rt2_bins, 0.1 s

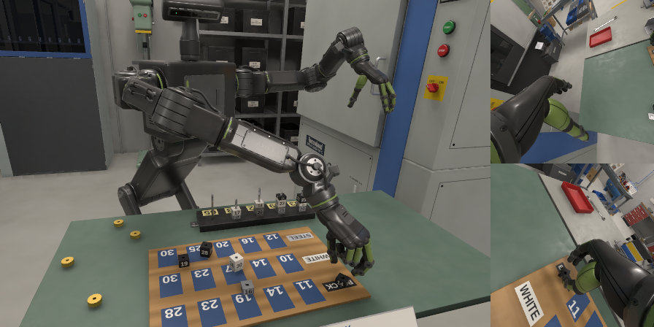R 669 -72 57, 0 1 -100, 100 9 0, 34, tips 15 23 124, 23 71 125, 6 72 125, -10 40 66, -22 40 59. L 501 330 336, 0 0 -100, -100 0 0, 96, tips 15 12 123, 21 -106 124, 4 -106 125, -13 -107 122, -28 -104 102. Base. Camera 880 -625 480, -65 68 -34, 72 69 3

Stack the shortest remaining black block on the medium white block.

0 128 128 128 128 128 128 164 128 128 128 128 128 128 128 128 128 128 128 128 128 128 128 128 128 128 128 128 128 0 128 128 128 128 128 128 128 128 128 128 128 128 128 128 128 128 128 128
